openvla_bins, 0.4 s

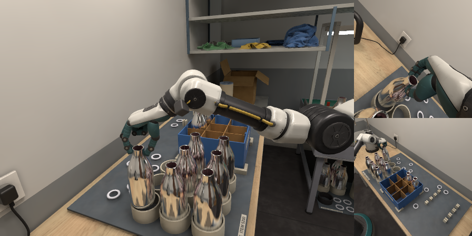R -104 84 569, -20 91 37, -98 -21 -2, 28, tips 15 23 124, 24 67 125, 7 66 125, -10 40 60, -21 39 55. Base. Camera 1409, -5 -93 -36

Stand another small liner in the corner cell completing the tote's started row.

142 85 144 128 128 128 34 128 132 126 128 127 127 127 127 127 128 128 127 127 129 126 128 128 128
